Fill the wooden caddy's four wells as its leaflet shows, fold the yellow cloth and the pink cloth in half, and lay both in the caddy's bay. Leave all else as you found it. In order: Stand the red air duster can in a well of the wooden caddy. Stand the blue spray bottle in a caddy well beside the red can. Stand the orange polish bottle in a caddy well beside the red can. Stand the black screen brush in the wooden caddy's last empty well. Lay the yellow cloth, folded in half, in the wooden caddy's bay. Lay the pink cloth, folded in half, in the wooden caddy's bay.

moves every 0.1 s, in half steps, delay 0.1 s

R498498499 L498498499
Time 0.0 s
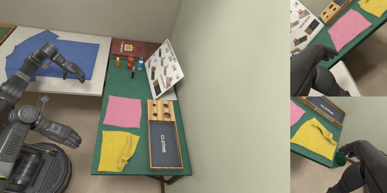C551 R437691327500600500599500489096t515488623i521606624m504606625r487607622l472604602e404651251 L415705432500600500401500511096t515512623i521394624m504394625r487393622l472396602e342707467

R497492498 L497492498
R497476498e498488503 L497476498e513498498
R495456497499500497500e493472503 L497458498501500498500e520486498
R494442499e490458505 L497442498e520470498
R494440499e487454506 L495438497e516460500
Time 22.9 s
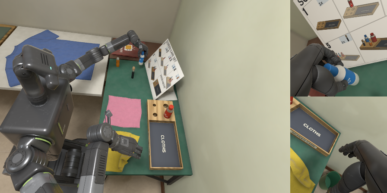C551 R506689316500600500600500502096t515488623i521606624m504606625r487607622l472604602e475649236 L529711519500600500411500455029t515477624i522434626m504433626r488440622l472438609e440689479

L493486385500512500500
L491496380500514500500
L491498380497514501500
L494498379497514501500t503480495
L498498380497514501500
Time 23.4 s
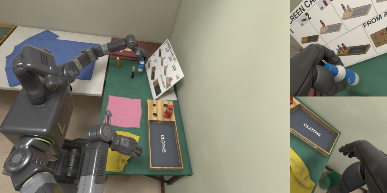C551 R506689316500600500600500502096t515488623i521606624m504606625r487607622l472604602e475649236 L527709491500600500406500465029t515477624i522434626m504433626r488440622l472438609e432691480

L503498380500514500500
L509498381500514500500
L516498381500514500500
L527498383497514501500
L535496388497514501500
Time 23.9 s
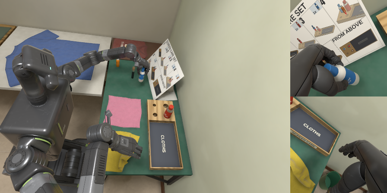C551 R506689316500600500600500502096t515488623i521606624m504606625r487607622l472604602e475649237 L530709463500600500403500476029t516478624i522434626m504433626r488440622l472438609e439697477

L547496393500512500500
L559496400500512500500
L571496407500512500500
L583496417498510499500
L591498427500508500500
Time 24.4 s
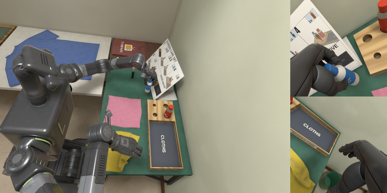C551 R506689316500600500600500502096t515488623i521606624m504606625r487607622l472604602e475649237 L545709439500600500401499486029t516478624i522434626m504433626r488440622l472438609e460701464

L595498436501508498500
L599496441501508498500
L600496444499506497500
L594506450499506497500
L580522457
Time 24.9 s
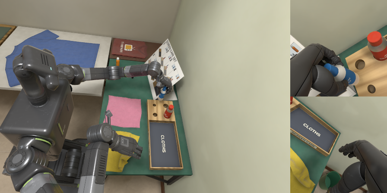C551 R506689316500600500600500502096t515488623i521606624m504606625r487607622l472604602e475649237 L570710424500600500400499492029t516478624i522433626m504433626r488440622l472438609e480697446

L556534469501504498500
L529538483
L509530496
hold
L499502502
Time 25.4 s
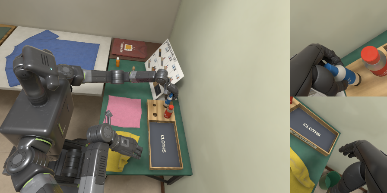C551 R506689316500600500600500502096t515488623i521606624m504606625r487607622l472604602e475649237 L578717420500600500400500494029t516478624i522433626m504433626r488440622l472438609e483697440

hold
hold
L498498499
hold
L497498501
L497498501
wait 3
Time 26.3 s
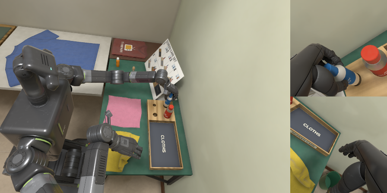C551 R506689316500600500600500502096t515488623i521606624m504606625r487607622l472604602e475649237 L578717420500600500400500494029t516478624i522433626m504433626r488440622l472438609e483698440

L496506500501500498500
L496514500500500496500
L496520500
L497520501
L497526501
L497530501
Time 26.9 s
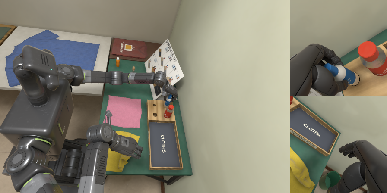C551 R506689316500600500600500502096t515488623i521606624m504606625r487607622l472604602e475649237 L577722420502600500400502494029t516478624i522433626m504433626r488440622l472438609e481701440

L498530499
L498528499
L498514499
hold
hold
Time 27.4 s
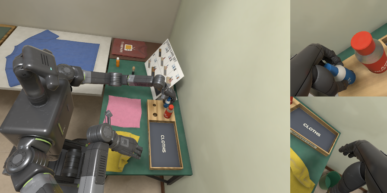C551 R506689316500600500600500502096t515488623i521606624m504606625r487607622l472604602e475649237 L577728420502600500400502494029t516478624i522433626m504433626r488440622l472438609e480703440

hold
Lt501490498i499506498m500504498
Lt500501500i500501500m500501500
Li500499500m500499500r500499500l500499500
Lt500501500i500498500m500498500r500498500l500498500
Lt500501500i500498500m500498500r500497500l500497500
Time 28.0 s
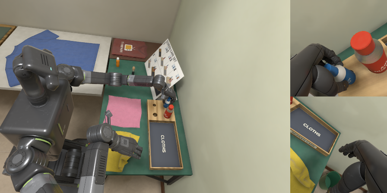C551 R506689316500600500600500502096t515488623i521606624m504606625r487607622l472604602e475649237 L577728420502600500400502494033t516480624i522432626m504432626r488440622l472438609e480703440

L497494501t500502500i500497500m500497500r500496500l500496500
L497480501t500508500i500491500m500491500r500491500l500488500
L497460501t500511500i500486500m500487500r500484500l499482501
L498432499t500508500i499489499m500489499r500487500l499483500
L496410502t500503500r500489500l501490499
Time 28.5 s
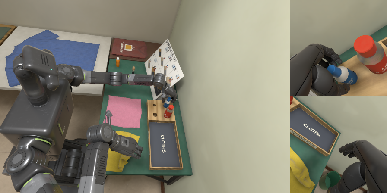C551 R506689316500600500600500502096t515488623i521606624m504606625r487607622l472604602e475649237 L577722420502600500400502494056t515489625i521418626m504419626r488424622l471419610e481701440

L486396512500498500500r500493500e514452516
L467400527500496500500
L441428546500492500500
L422462563500490500500
L410488574499488502500
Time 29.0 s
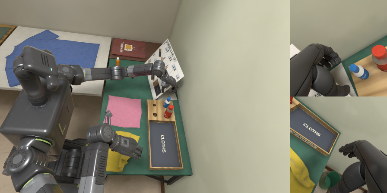C551 R506689316500600500600500502096t515488623i521606624m504606625r487607622l472604602e475649237 L568703428503600501401503489058t515489625i521417625m504417625r488417622l472415609e479695449

L408496578499488502500
L410500579499486502500
L412502580499486502500
L412504582499486502500
L414504583501488503500
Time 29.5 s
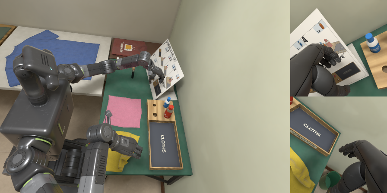C551 R506689316500600500600500502096t515488623i521606624m504606625r487607622l472604602e475649237 L546703448502600500403502478058t515489625i521417625m504417625r488417622l472415609e460698466

L417504583501488503500
L418504584499486502500
L419506587500486500500
L419506587500486500500
L422506586499486502500
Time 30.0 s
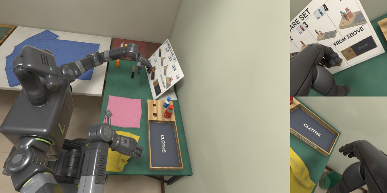C551 R506689316500600500600500502096t515488623i521606624m504606625r487607622l472604602e475649237 L527705469502600500406502467058t515489625i521417625m504417625r488417622l472415609e436694479

L423504584501486503500e412484521
L425506585501486503500e430516504
L426508586502486501500
L426510591500484500500
L423512591501484503500
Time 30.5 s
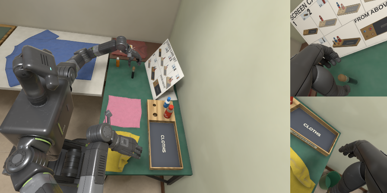C551 R506689316500600500600500502096t515488623i521606624m504606625r487607622l472604602e475649237 L509707491502600500410502456058t515489625i521417625m504417625r488417622l472415609e419698480

L423512591501484503500
L424512590501484503500
L426512591501484503500
L427512589501486503500
L428516587499486502500
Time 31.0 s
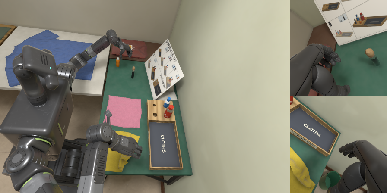C551 R506689316500600500600500502096t515488623i521606624m504606625r487607622l472604602e475649237 L491710513501600500417501445058t515489625i521417625m504417625r488417622l472415609e411706476

L431522582499486502500
L445538567502488501500
L460554546502492501500
L479556522
L492542509
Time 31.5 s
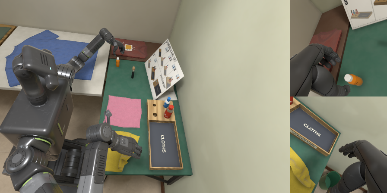C551 R506689316500600500600500502096t515488623i521606624m504606625r487607622l472604602e475649236 L478720528500600499421500438058t515489625i521417625m504417625r488417622l472415609e407711473

L500524500
hold
hold
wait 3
L504494498
hold
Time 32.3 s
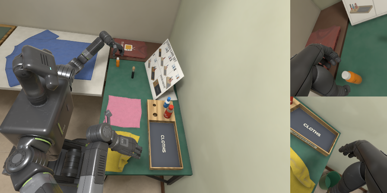C551 R506689316500600500600500502096t515488623i521606624m504606625r487607622l472604602e475649237 L478723529500600500421500438058t515489625i521417625m504417625r488417622l472415609e407713472

hold
hold
L501516498t500497500i500503500m500503500r500503500l500503500
L501534498t500494500i500505500m500505500r500505500l500506500
L501552498i500505500r500505500
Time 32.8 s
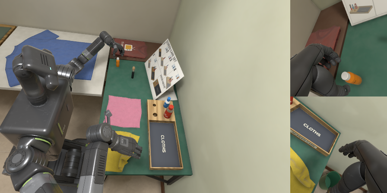C551 R506689316500600500600500502096t515488623i521606624m504606625r487607622l472604602e475649237 L479726528500600500421500438053t515487625i521419625m504419625r488419622l472418609e407714471

L501554498t500495500i500505500m500505500r500505500l500506500
L499552497t500496500i500505500m500505500r500505500l500506500e488516486
L498540499t499496500i500504500m500505500r500505500l500506500
L499522497t499496500i500505500m500505500r500506500l500506500
L501508498t500496500i500504500m500505500r500506500l500505500
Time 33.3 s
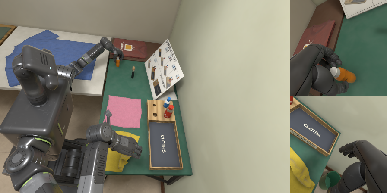C551 R506689316500600500600500502096t515488623i521606624m504606625r487607622l472604602e475649237 L479737529500600500421500438039t515480625i521427625m504427625r488427622l472427609e405718468

Lt500495500i500504500m500505500r500506500l500505500
Lt500495500i500504500m500505500r500506500l500505500
Lt500495500i500504500m500505500r500506500l500505500
Lt500495500i500504500m500505500r500506500l500505500
Lt500494500i500504500m500505500r500506500l500505500
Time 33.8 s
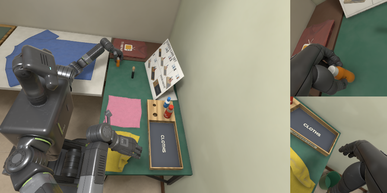C551 R506689316500600500600500502096t515488623i521606624m504606625r487607622l472604602e475649237 L479737529500600500421500438026t515474625i521433625m504434625r488437622l472435609e405718468

Lt500499500i500504500m500499500r500506500l500505500
Li500505500r500506500l500505500
Lt500490498i500503499m500503499r500500499l501500500
Lt501482495i500505498m500506498
Lt501485496i500503498m500505499r500497500
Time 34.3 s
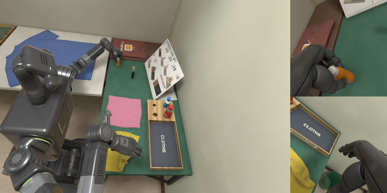C551 R506689316500600500600500502096t515488623i521606624m504606625r487607622l472604602e475649237 L479737529500600500421500438023t515472625i521435625m504434625r488442621l473439609e405718468

Lt501486496i500506498l500499500
L499488497t501486496i500508498m500506498
L499470497m500507498
L503444495t501486496i499509498
L506420487t501485496
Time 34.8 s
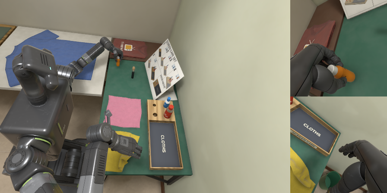C551 R506689316500600500600500502096t515488623i521606624m504606625r487607622l472604602e475649237 L479733528500600500421500438022t515471624i521434625m503434626r488440622l473438609e405716469

L515416464t501484495i499510497m501507497
L526432431t502482494m501508497
L537460405t502481494i500511497
L541480394500502500500
L545494392
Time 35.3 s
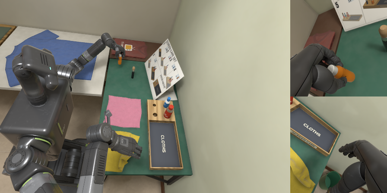C551 R506689316500600500600500502096t515488623i521606624m504606625r487607622l472604602e475649236 L485719512500600500421500438021t515471624i521434625m504434626r488440622l473438609e407714471

L550498392
L553498394499502502500
L556496396
L557496394500504500500
L559496395
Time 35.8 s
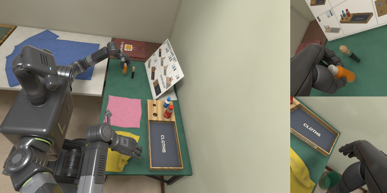C551 R506689316500600500600500502096t515488623i521606624m504606625r487607622l472604602e475649237 L498719486499600501420500440021t515471624i522434625m504434626r488440622l473438609e414714471

L561496397498502499500
L563498400498502499500
L563498400
L565498401
L566498400498502499500
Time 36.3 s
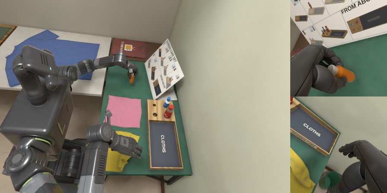C551 R506689316500600500600500502096t515488623i521606624m504606625r487607622l472604602e475649237 L513719462500600500420500441021t515471624i522434625m504434626r488440622l473438609e431711472

L566498400500504500500
L566498400
L568498401
L567498402498502499500
L567496402
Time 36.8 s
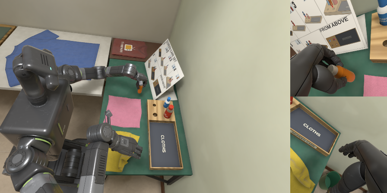C551 R506689316500600500600500502096t515488623i521606624m504606625r487607622l472604602e475649237 L530719438500600500418500442021t515471624i522434625m504434626r488440622l473438609e454714459

L567496402
L566498404500502500500
L566498404
L564498403
L562498406501502498500
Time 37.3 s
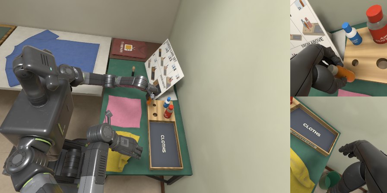C551 R506689316500600500600500502096t515488623i521606624m504606625r487607622l472604602e475649237 L546719414499600500418499443021t515471624i522434625m504434626r488440622l473438609e473713441

L559502412
L546508432499502497500
L530516455498502499500
L515516479e507498488
L504508493
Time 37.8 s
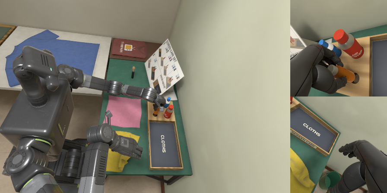C551 R506689316500600500600500502096t515488623i521606624m504606625r487607622l472604602e475649237 L557722399499600500417499444021t515471624i522434625m504434626r488440622l473438609e481711428

Lm501509496
hold
hold
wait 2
L496498502
L495498504
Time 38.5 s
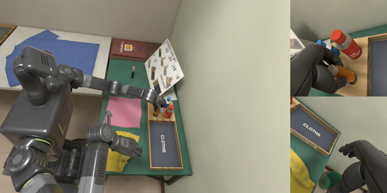C551 R506689316500600500600500502096t515488623i521606624m504606625r487607622l472604602e475649237 L557723399500600500417500445021t516471624i522435625m504435625r488440622l473438609e481711429

hold
hold
L497498501
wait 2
L497502498502500497500
L493506496505500496500t502482495i498512497
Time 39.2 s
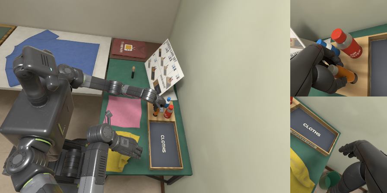C551 R506689316500600500600500502096t515488623i521606624m504606625r487607622l472604602e475649237 L556723399500600500417500444021t516471624i522435625m504434625r488440622l473438609e481712429

L491510495505500496500
L493514496
L497518498501500498500
L498522499
L499524502
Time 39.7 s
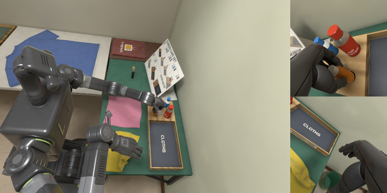C551 R506689316500600500600500502096t515488623i521606624m504606625r487607622l472604602e475649237 L555727398502600503417503445022t516472625i520435625m504435625r488440622l473438609e479714429

L497528501
L497528501
L497524501
L497514501t501481494i500511496m500508497
L497506501
